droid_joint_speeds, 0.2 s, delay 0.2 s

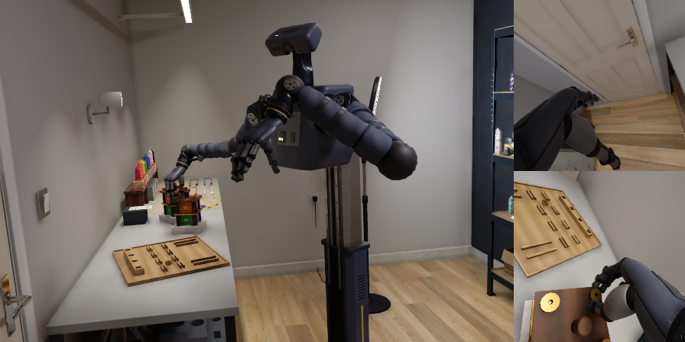R joints -23 59 55 43 89 -83 -86, 229 -759 180, 2 1 -100, 96 28 2, 20, tips 15 29 125, 24 64 125, 6 64 125, -10 40 66, -22 39 60. L joints 40 63 -13 129 64 -100 40, 456 320 436, 0 0 -100, -100 0 0, 96, tips 15 12 123, 21 -106 124, 4 -106 125, -13 -107 122, -28 -104 102. Torso joints 910. Base. Camera 1071 1307 625, -52 -84 -16, -84 54 -6

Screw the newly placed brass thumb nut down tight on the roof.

[-0.34, -0.33, 0.33, 0.69, -0.19, 0.40, 0.82, 0.97, 0.000, 0.015, -0.006, 0.000, -0.006, 0.000, 0.002, -0.009, -0.001, 0.000, 0.000, 0.000, 0.001, 0.005, -0.006, -0.02, 0.01, 0.02, 0.01, 0.01, 0.01, 0.00, 0.00, 0.000, 0.000, 0.000, 0.000, 0.000, 0.000, 0.000, 0.000, 0.000, 0.000, 0.000, 0.000, 0.000, 0.000, 0.000, 0.000, 0.000, 0.000, 0.00]
